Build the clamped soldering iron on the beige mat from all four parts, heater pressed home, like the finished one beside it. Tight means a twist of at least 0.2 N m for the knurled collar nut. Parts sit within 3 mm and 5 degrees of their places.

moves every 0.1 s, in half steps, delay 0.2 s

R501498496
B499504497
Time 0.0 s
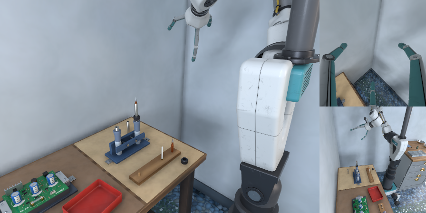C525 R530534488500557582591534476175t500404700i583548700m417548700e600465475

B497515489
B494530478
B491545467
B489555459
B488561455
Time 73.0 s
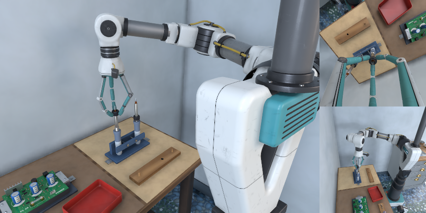C525 R459590427500600500402500520021t500484699i514508699m485509699e542530455

R501492496
R500490498
R498490498
hold
R499498496i485492494m515492495
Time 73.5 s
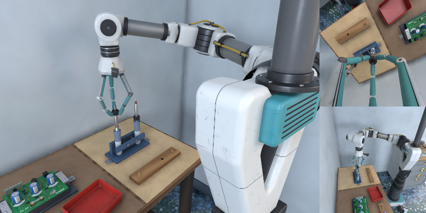C525 R459589427500600500402500520021t500484699i515508699m485509699e542530455

R501500496
R501502496
R500504498
R500504498
R500504498
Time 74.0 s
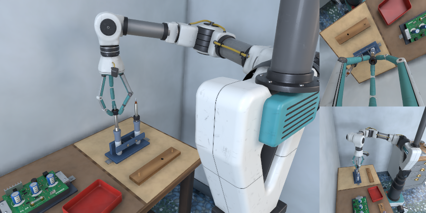C525 R459589427500600500402500520021t500484699i514509699m484509700e542530455

R500504498
R499506496
R499508496
R499510496
hold
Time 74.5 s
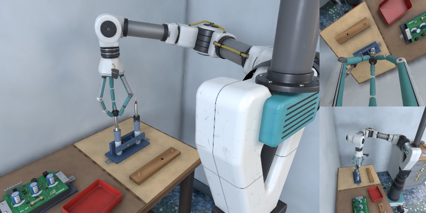C525 R459591427500600500402500520021t500484699i514509699m484509700e542530455

R500502498
hold
hold
R500510498
R501522496i486490495
R501538496
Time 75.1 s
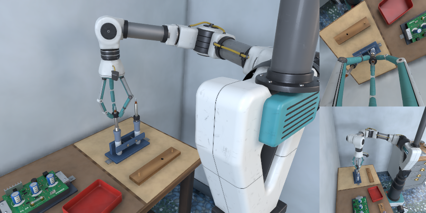C525 R459592427500600500402500520021t500484699i514509699m484509700e542531455

R498546498
R498546498
R499542496
R501532496
R501522496
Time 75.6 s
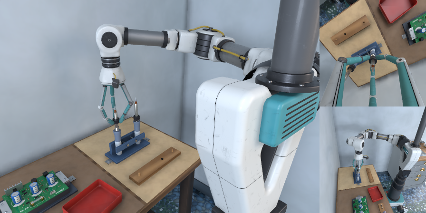C525 R459600427500600500402500520021t500484699i514509699m484509700e542536456

hold
hold
hold
Rt500509498i486492495
hold
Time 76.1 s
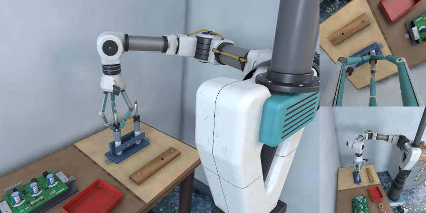C525 R459604427500600500402500520021t500484699i514508699m484509700e542537456

hold
R498498498500544500500
R498498498498588500500
R498498500498626502500t500509497i485493495m516491494
R498500500500638502500
R500500500500642502500
R500498498500642500500
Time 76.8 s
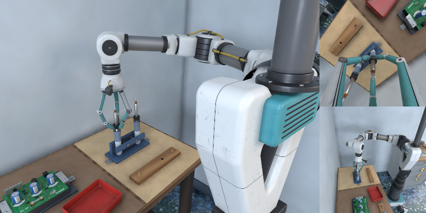C525 R458604427500600500421500562021t500484699i515508699m484509700e542538456

R500498498500642500500
R500498498500642500500i484494494m515490494
R500500498500644500500
R500500498500644502500e502496500
R500498498500644502500
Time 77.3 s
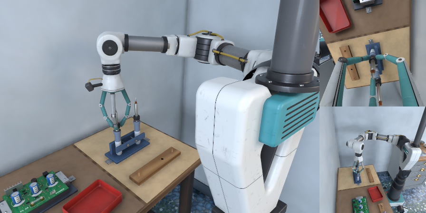C525 R458604427500600500510500600021t500484699i515508699m485509699e542538456

R500498498500642500500
R501498496500642500500
R501498496500642500500i484495494
R501498496500642500500
R501498496500642502500
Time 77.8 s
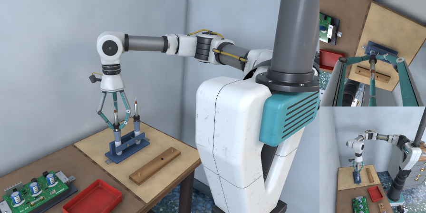C525 R458604428500600500589500545021t500484699i515508699m485508699e542537456

R501498496500642502500
R501498496500644502500
R501498496500644500500
R501498496500644500500
R499498496500642500500
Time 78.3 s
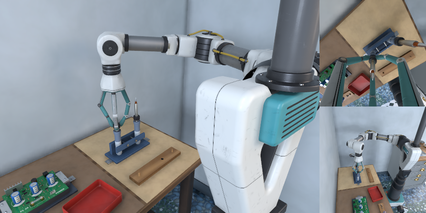C525 R458604428499600501586501449021t500484699i514508699m484508699e543538456

R499498496500642500500e500498500
R499498496498642502500
R499498496498642502500
R499498496500642502500
R499498496500642500500
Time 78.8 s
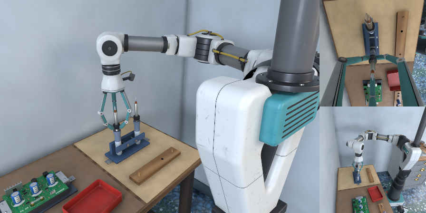C525 R459604428500600500503500400021t500484699i514508699m484508699e542538456

R499498496500642500500
R498498498500636500500
R498498498500600502500
Ri485495495m516493494
hold
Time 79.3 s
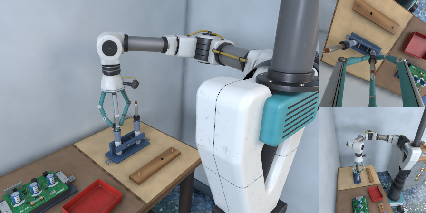C525 R459604427500600500419500442021t500483699i514508699m484508699e542538456

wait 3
Rt500505499i492498498m508496498
Rt500499500i500500501m500500501
Ri501500500m499501500
R498500498500492500500t500499500i501501500m499501500
R500500498500454500500t500499500i501502499m498501499
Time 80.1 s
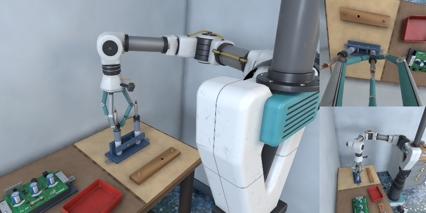C525 R458604427500600500410500456024t500482699i516508700m483509700e542538456

R500500498500408498500t500498500i502502500m498501500
R500498498500372498500t500496500i503502500m497502500
R501498496502358498500t500497500
R501496496502354500500t500498500i502501500
R500496498502352500500
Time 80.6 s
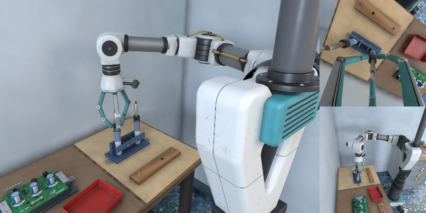C525 R458604427500600500451500413032t500477699i519511699m480511700e542538456

R500496498500352500500
R500498498500350498500
R500498498500352498500
R501498496502352498500
R499498496502352500500
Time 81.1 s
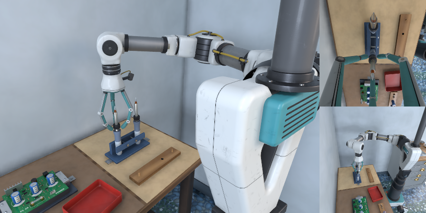C525 R459604427500600500551500414033t500477699i520511699m480511700e542538456

R499498496500350500500
R498498498500350500500
R500498498500352500500
R500498498502352500500
R500498498502352500500
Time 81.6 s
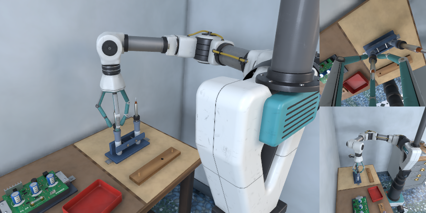C525 R458604427500600500600500501033t500477699i520511699m480511700e542538456

R500498498502352500500
R500498498500352498500
R501498496500352498500
R499498496500352498500
R499498496500350500500
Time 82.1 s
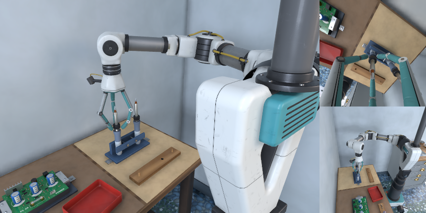C525 R459604428500600500550500587033t500477699i520511699m480511700e542538456

R500496498500350500500
R500496498500352500500
R500498498502352500500
R498498498502352500500
R498498498502352500500
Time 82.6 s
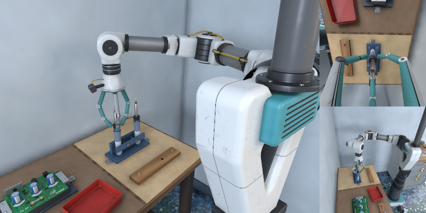C525 R458604427500600500450500586033t500477699i520511699m480511700e542538456

R500498498500352498500
R501498496500358498500
R501498496500398498500
R501498496502442500500
hold
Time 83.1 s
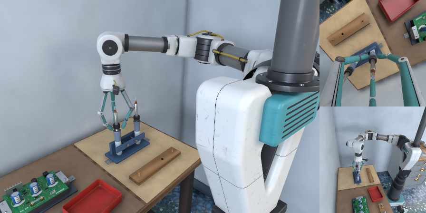C525 R458604427500600500400500505033t500477699i520511699m480511700e542538456

hold
R498498498500500500500
hold
hold
hold
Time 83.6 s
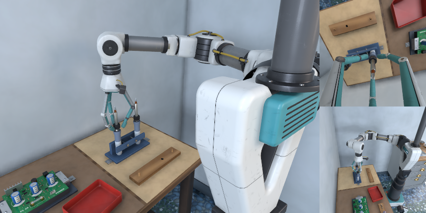C525 R458604428500600500400500496033t500477699i520511699m480511700e542538456

Rt500505500i496498500m505498500
hold
Rt500505500i496498500m505497500
Rt500505500i496498500m505497500
Rt500500499i496498500m501499500
R500498498500506500500t500502499i498499499m503498498
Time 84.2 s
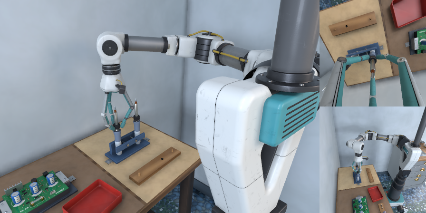C525 R458604427500600500400500496023t500482700i515509700m485509700e542538456

R500498498500546500500t500506498i493496497m508495496
R500498498500590500500t500509498i491494496m511493496
R501498496500628500500i490495497e500496500
R501498496500642500500
R501498496500648500500
R501498496500648500500
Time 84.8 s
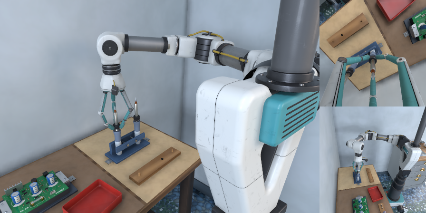C525 R458604428500600500410500544021t500483699i515508699m486509699e542538456

R498498498500648502500
R498498498500648502500
R500498498500648502500
R500498498498648502500
R501498496498650500500
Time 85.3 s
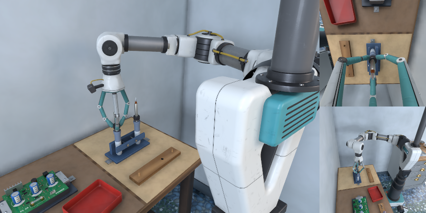C525 R458604428500600500492500600021t500483699i515508699m486509699e542538456

R499498496500650500500m508492497e500496500
R499498496500650500500
R499498496500648500500i489496497
R500498498500648500500
R500498498500648500500
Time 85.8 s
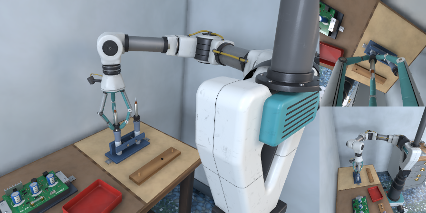C525 R458604427500600500583500557021t500483699i515509699m486509699e543538456

R501498496500648500500
R501498496500648502500
R501498496500648502500
R499498496500650500500
R499498496500650500500
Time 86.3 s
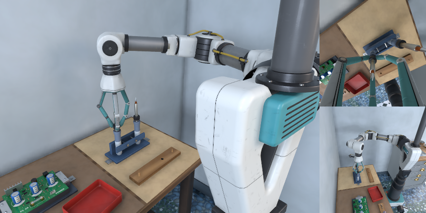C525 R458604428499600500590501457021t500483699i514509699m485508699e543538456

R498498498498650500500e500496500
R500498498500648500500
R500498498500648500500i490495496m510493496
R499498496500648500500
R498498498500648502500
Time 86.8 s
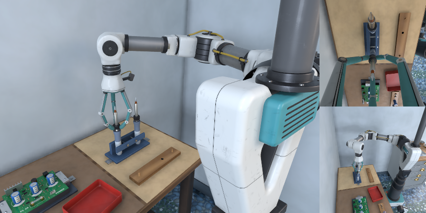C525 R459604428500600500508500400021t500483699i514509699m485508700e542537456

R500498498500650502500
R500498498500642502500
R500498498498602500500
R500498498498556500500
hold
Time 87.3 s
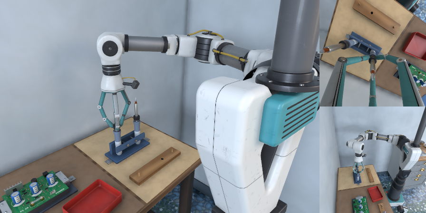C525 R458604427500600500419500441021t500483699i515509699m485509699e542538456

R501496496500506500500
hold
hold
hold
hold
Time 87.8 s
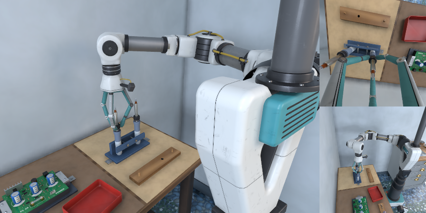C525 R458604427500600500411500455021t500483699i514509699m485509699e542538456

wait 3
R501496496t500504499i495497499m505497499
Rt500501500i500500501m501500500
Rt500499500i501501500m499500500
R501496496500492500500t500498500i501501500m499500500
R501498496502454500500t500498499i502501499m498501499
R500498498502410500500t500497500i503501500
R500498498502374500500t500497500i503502500m497502500
R498498498500358500500i502501500m498501500
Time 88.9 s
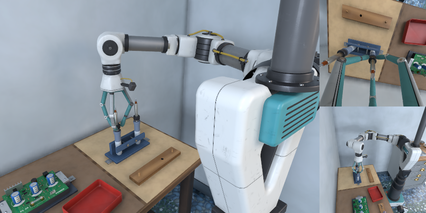C525 R459604427500600500422500438028t500480699i517510699m482510699e543538456

R498498498500352500500t500498500m498501500
R498498498500352500500i501500500
R500498498502352500500
R501498496502352500500
R501498496502352500500
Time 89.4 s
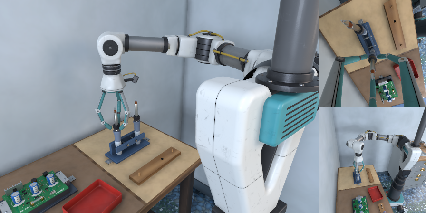C525 R458604427499600499511499401033t500477699i519511699m480512699e543538456

R501498496502352500500
R500498498502352500500
R500498498502352500500
R498498498500352500500
R498498498500352500500
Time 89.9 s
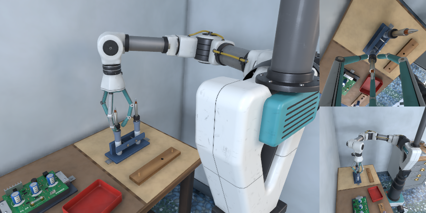C525 R459604427499600499592500460033t500477699i520511699m480512699e543538456

R498498498500352500500
R500498498502352500500
R501498496502352500500
R501498496502352500500
R501498496500352500500
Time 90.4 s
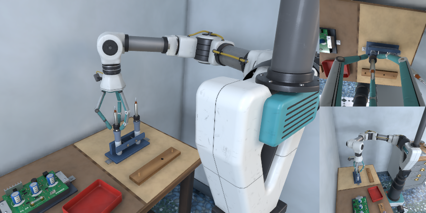C525 R459604427500600499581501559033t500477699i520511699m480512699e543538456

R500498498500352500500
R500498498500352500500
R498498498502352500500
R498498498502352500500
R499498496502352500500
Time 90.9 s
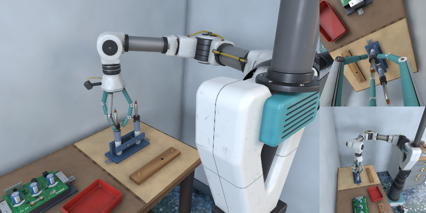C525 R459604427500600499490501599033t500477699i520511699m480512699e542538456

R500498498500352500500
R500498498500352500500
R500498498500352500500
R501498496502358500500
R501498496502398500500
